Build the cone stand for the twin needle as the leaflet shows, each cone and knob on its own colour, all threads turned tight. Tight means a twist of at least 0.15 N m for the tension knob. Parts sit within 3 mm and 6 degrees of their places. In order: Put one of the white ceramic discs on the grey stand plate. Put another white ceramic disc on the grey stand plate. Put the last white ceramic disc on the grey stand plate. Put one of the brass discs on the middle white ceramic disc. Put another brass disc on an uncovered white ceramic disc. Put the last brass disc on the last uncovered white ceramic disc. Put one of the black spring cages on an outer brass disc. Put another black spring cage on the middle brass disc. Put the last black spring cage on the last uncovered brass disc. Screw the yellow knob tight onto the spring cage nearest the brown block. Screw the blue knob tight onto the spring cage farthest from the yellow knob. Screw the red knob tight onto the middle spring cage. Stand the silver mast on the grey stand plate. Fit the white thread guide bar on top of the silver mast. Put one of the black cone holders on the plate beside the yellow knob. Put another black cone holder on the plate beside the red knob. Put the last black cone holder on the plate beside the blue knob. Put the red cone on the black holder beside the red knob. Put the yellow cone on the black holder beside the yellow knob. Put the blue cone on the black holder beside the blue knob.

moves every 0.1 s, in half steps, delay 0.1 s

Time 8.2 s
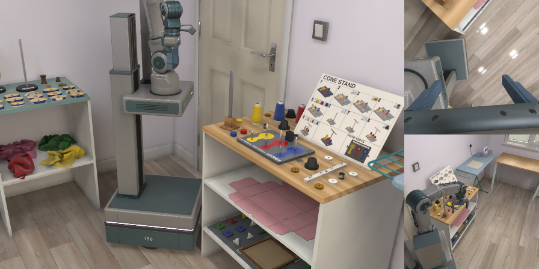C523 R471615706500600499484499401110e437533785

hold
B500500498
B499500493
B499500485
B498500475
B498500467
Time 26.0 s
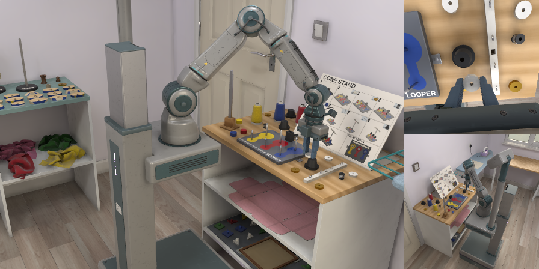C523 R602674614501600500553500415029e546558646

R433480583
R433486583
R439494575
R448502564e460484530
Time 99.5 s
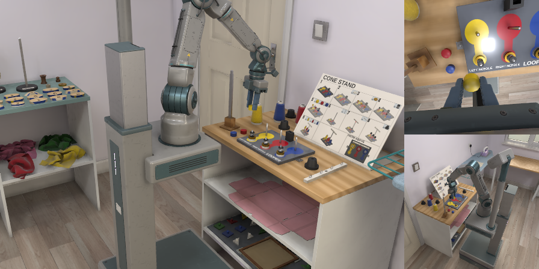C523 R557656682490599495550501413029e498539666

R503580475499496499500
R500568492499498499500
R500552497
R500528500
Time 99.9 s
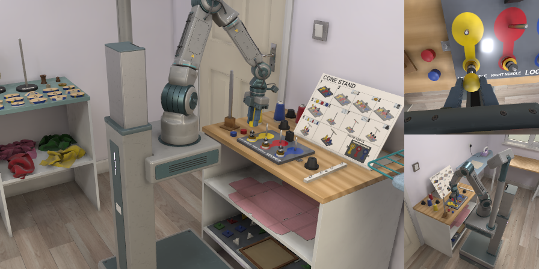C523 R558671677491599494553500415029e506544673

hold
hold
hold
hold
R501504499
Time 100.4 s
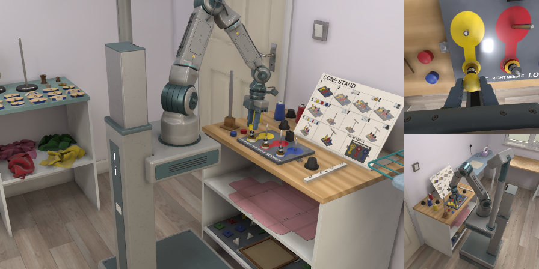C523 R558673677491599494553500415029e508546675

R503508500
R501512501
R500512500
R499510499
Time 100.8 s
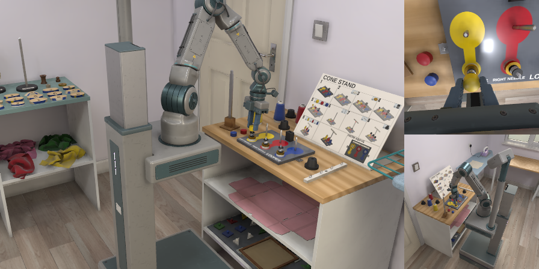C523 R558675677491599494553500415029e509546676

R500508500
hold
hold
R500502500500500500512
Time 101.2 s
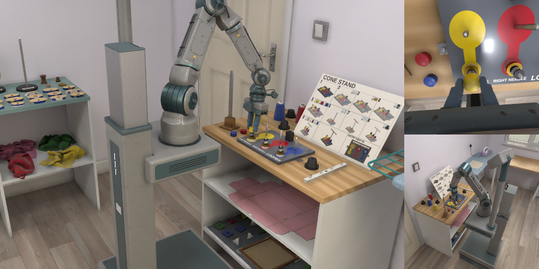C523 R558676677491599494553500415029e510547676

hold
hold
hold
R500500500501500499500
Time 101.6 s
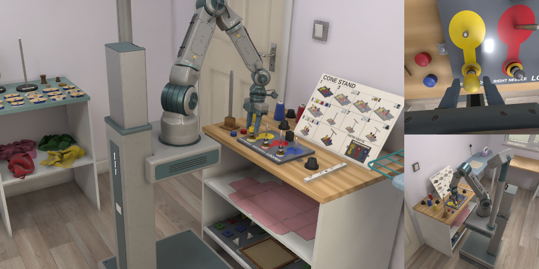C523 R558676677491599494553500415041e510547676

R501502501507500490500
R503502500512492480500
R503500500512458483500
R501498499507422493500
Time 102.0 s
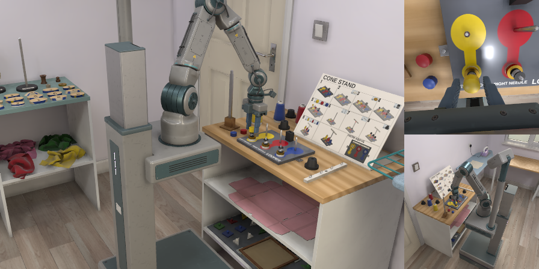C523 R558677677499600499556500417041e510545673

R501500501501400499500e512492475
R500500500500394500500
R499500501500394500500
R501498499500394500500
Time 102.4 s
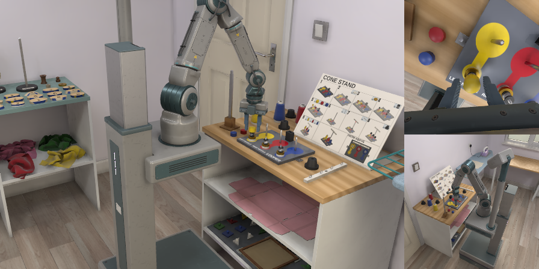C523 R558677677501600500596500471041e512543667

R501498499500394500500
R500500500500394500500
R500500500500394500500
R500500500500394500500
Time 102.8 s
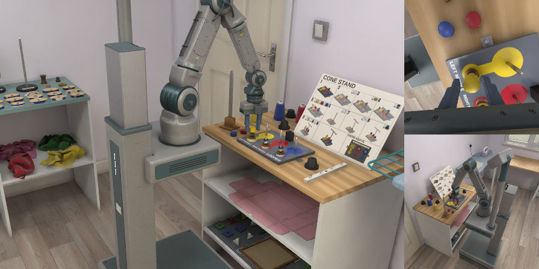C523 R558677677500600500590500543041e515542661

R500500500500394500500e509498480
R500500500500396500500
R500500500500396500500
R500498500500394500500
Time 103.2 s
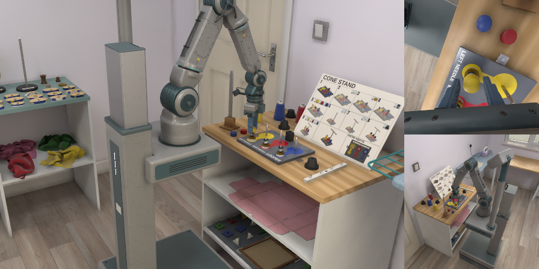C523 R558677677501600500539500592041e517542657

R500500500500394500500
R500500500500400500500e521500464
R500500500500436500500
R501500499501474499500
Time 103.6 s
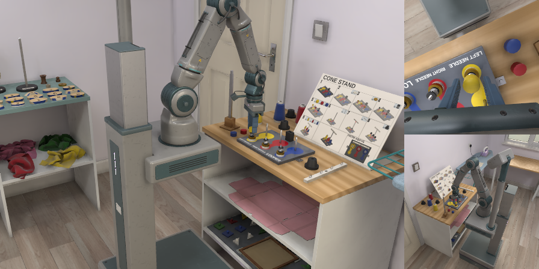C523 R558677677501600500470501595041e521542651

hold
R500500500500500500460
hold
hold
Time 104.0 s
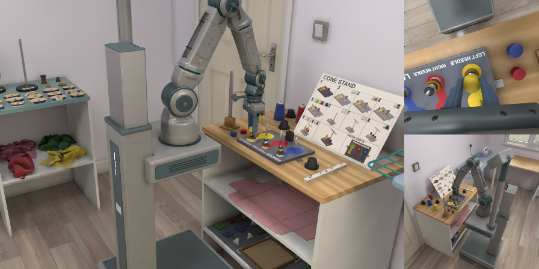C523 R558677677501600500465500594029e521542650

hold
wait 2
R500500500500546500500
R500500500500592500500
R500500500500618500500
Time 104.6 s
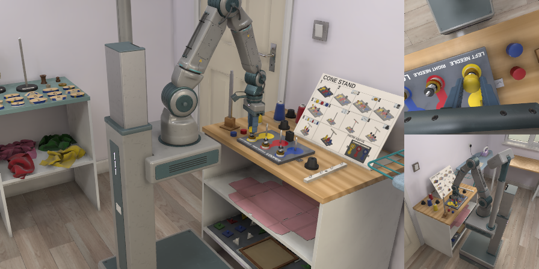C523 R558677677501600500474500597029e521542650

R500500500500618500500
R500500500500618500500
R500500500500618500500
R500500500500618500500
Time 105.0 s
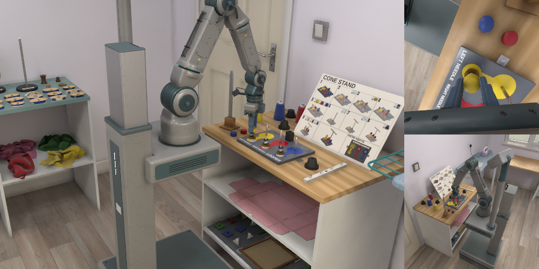C523 R558677677501600500552500585029e518542655

R500500500500618500500e482502531
R500500500500620500500
R500500500500620500500
R500500500500618500500
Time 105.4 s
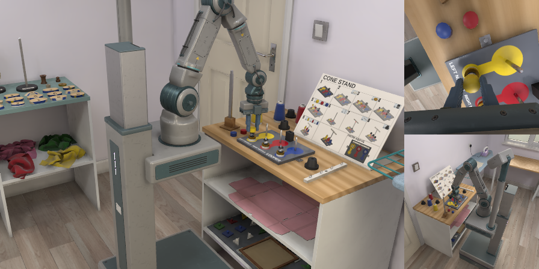C523 R558677677500600500598500520029e515542661

R500500500500618500500
R500500500500618500500e481506535
R500500500500618500500
R500500500500618500500
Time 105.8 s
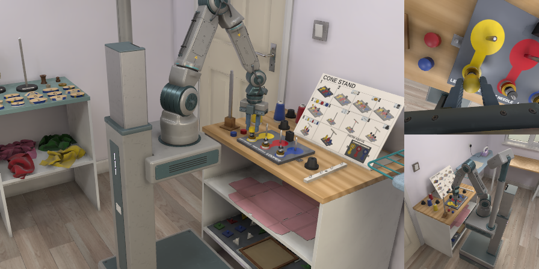C523 R558677677500600500581500442029e512543666

R500500500500618500500
R500500500500618500500
R500502500500618500500
R500502500500618500500e478516543
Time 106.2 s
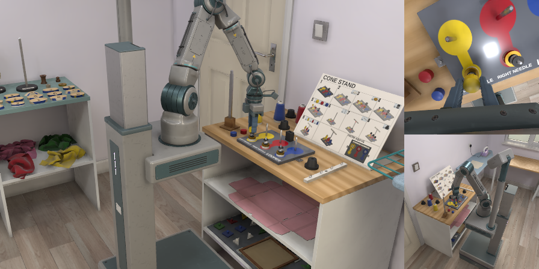C523 R558677677500600500513500401029e508545673

R500502500500618500500
R500502500499618501500
R501502499499620501500
R501502499500620500500
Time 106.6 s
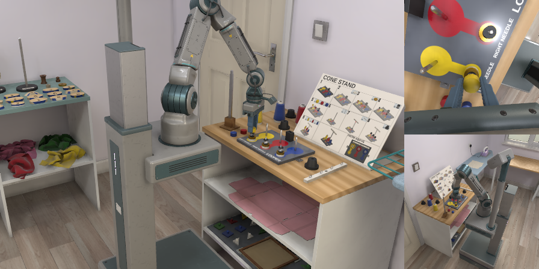C523 R558677677501600501437501423029e504548681

R501502499500618500500e476530550
R501502499499618501500
R501502499499618501500
R501502499499618501500
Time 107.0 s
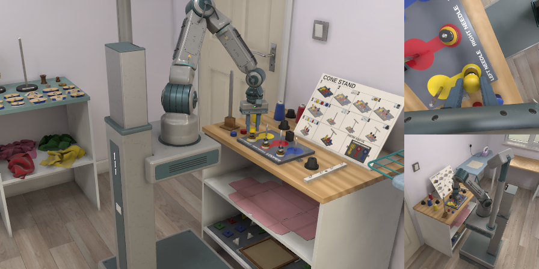C523 R558677677501600501400501494029e499553690

R501502499499618501500
R501502499499620501500
R501502499500620500500e479544548
R501502499500618500500
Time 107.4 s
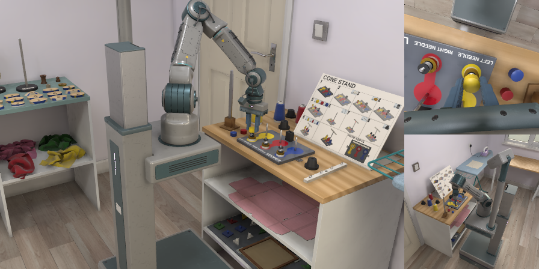C523 R558677677501600501427500569029e495560699

R501502499499618501500
R501502499499618501500
R501502499499612501500e486544535
R501502499500574500500
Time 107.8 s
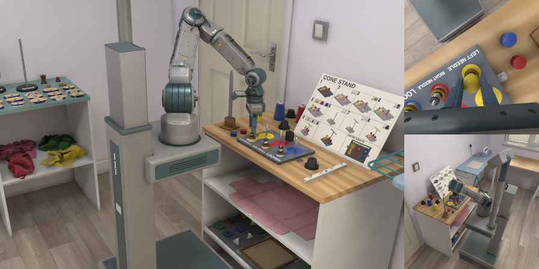C523 R558677677501600501500499600029e491568707

hold
hold
hold
R501502499500500500512
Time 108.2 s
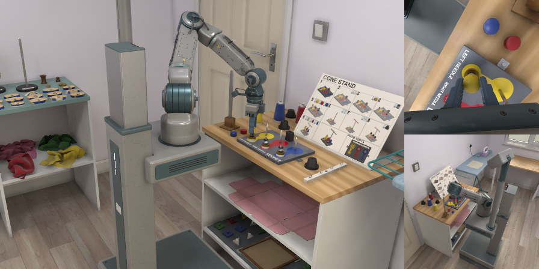C523 R558677677501600501532499595029e490572710

hold
hold
hold
R499500499500476500500
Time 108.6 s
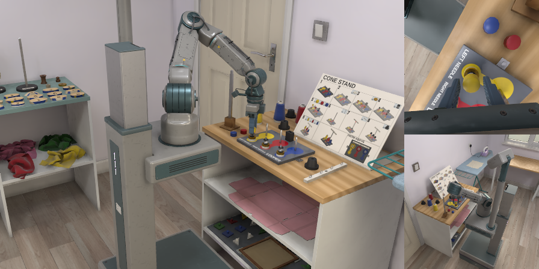C523 R558677677501600501533499594041e490572710

R499500499500434500500
R499500499500400500500
R500500500500388500500e512464469
R500500500500386500500
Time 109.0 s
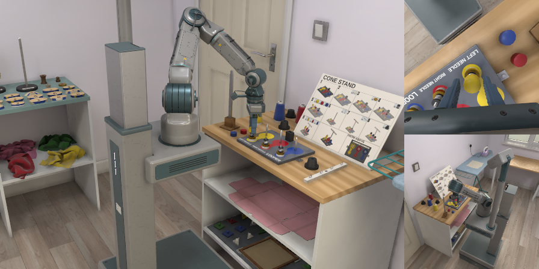C523 R558677677501600501486500599041e492568706

R500500500500386500500
R500498500500386500500
R500498500501386499500e516464462
R499500501501386499500
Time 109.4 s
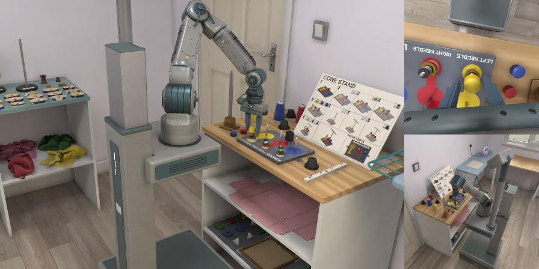C523 R558677677500600500420500560041e495560699

R497500500500386500500
R500500500500386500500
R500500500500386500500
R500500500500386500500
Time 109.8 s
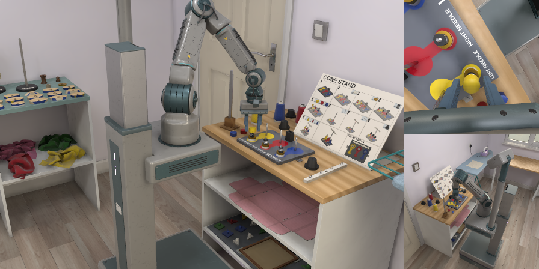C523 R558677677501600500401501486041e499554691

R500498500500386500500
R500498500500386500500e521480461
R500500500500388500500
R500500500500388500500
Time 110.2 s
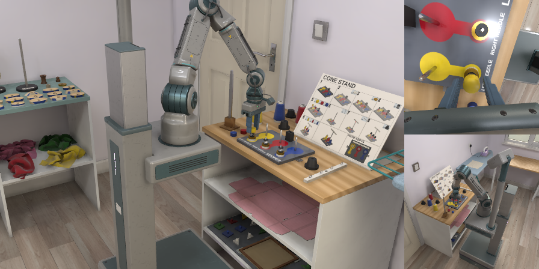C523 R558677677501600500441500420041e504548682

R500500500500386500500
R501498499500386500500
R500500500500386500500e518490469
R500500500500388500500
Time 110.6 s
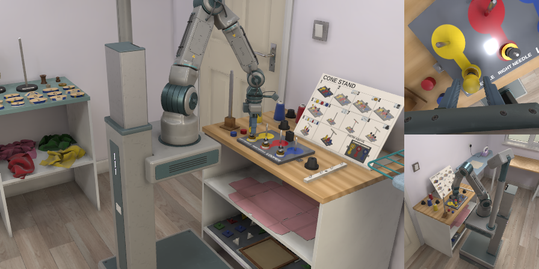C523 R558677677501600500515500401041e508545674

R500500500500388500500
R500500500500386500500
R500498500500386500500
R500500500500386500500
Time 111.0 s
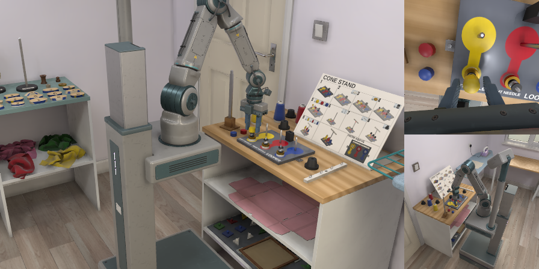C523 R558677677501600500580499440041e511543668

R500500500500388500500
R500500500500388500500
R500500500500386500500e512498478
R500500500500386500500
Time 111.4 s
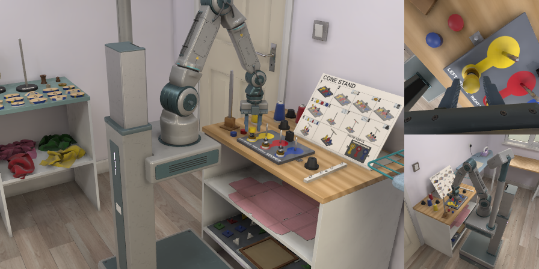C523 R558677677501600500599499514041e515542661

R500500500500386500500
R500498500500388500500
R501498499500388500500
R500500500500386500500
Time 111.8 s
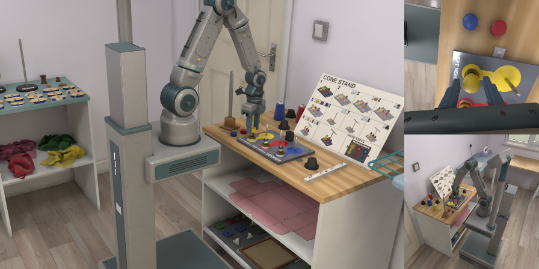C523 R558677677501600500560499580041e518542657

R500500500500386500500
R500500500500386500500
R500500500500388500500
R500500500500412500500e519502468
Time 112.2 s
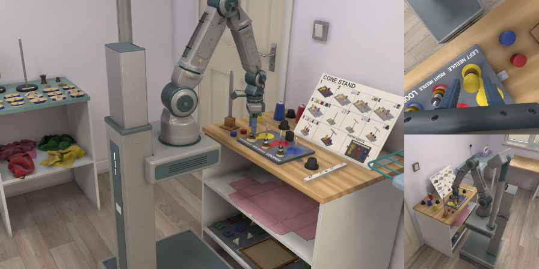C523 R558677677501600500485500599041e521542651

R500500500500452500500
hold
hold
R500500500500502500460
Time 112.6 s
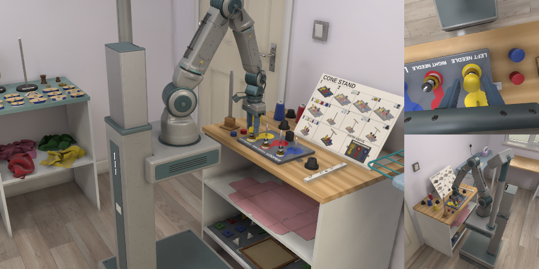C523 R558677677501600500455500590041e523542647

hold
hold
hold
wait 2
R499500499500544500500
